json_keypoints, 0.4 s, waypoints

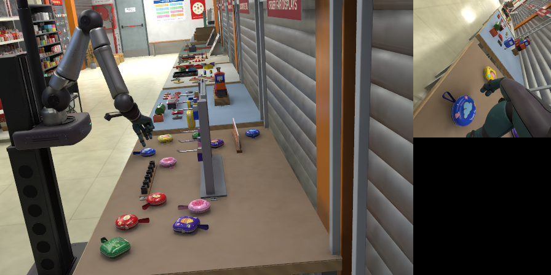R 404 54 73, 26 -2 -96, 10 99 0, 84, tips 15 -3 125, 24 96 125, 6 96 125, -10 40 66, -21 39 59. Base. Camera 702 -1714 617, -1 95 -30, 100 -1 -9
{"arm": {"points": [372.2, 57.3, 188.6, 398.3, 2.5, 72.8, 408.8, 106.1, 72.9], "thumb": [15.1, -2.9, 124.5], "index": [23.7, 96.5, 125.1], "middle": [6.5, 96.2, 125.4], "ring": [-9.8, 40.0, 65.7], "little": [-21.0, 39.3, 59.2]}, "base": [0.0, 0.0, 0.000]}

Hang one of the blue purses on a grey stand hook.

{"arm": {"points": [370.8, 60.8, 153.8, 397.0, 5.4, 38.4, 407.0, 108.8, 37.7], "index": [23.7, 96.6, 125.1], "ring": [-9.8, 39.9, 65.8], "little": [-21.3, 39.3, 58.6]}, "base": [0.2, 0.1, 0.000]}
